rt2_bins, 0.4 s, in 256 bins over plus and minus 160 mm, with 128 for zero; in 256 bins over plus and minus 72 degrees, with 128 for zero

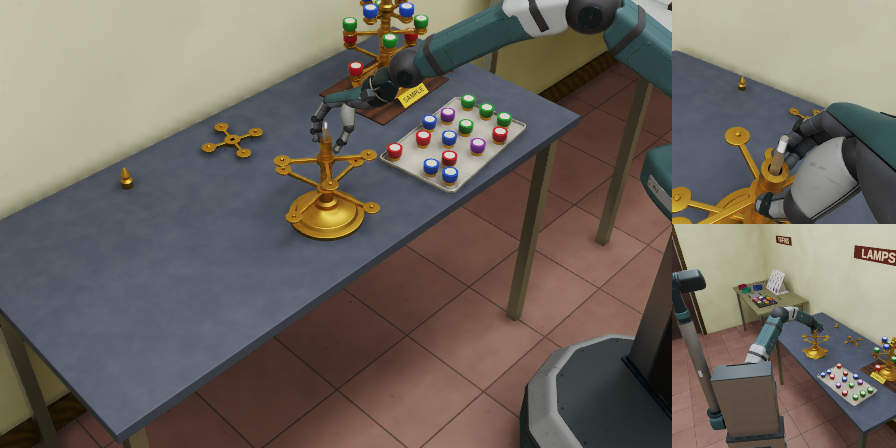R 681 -410 200, 42 18 -89, 39 -92 0, 37, tips 15 20 124, 24 73 125, 7 72 125. Base. Camera 1188 944 1240, -27 -70 -66, -93 36 0

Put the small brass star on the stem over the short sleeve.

0 98 122 168 128 128 123 147 128 129 128 128 127 129 128 128 128 128 128 128
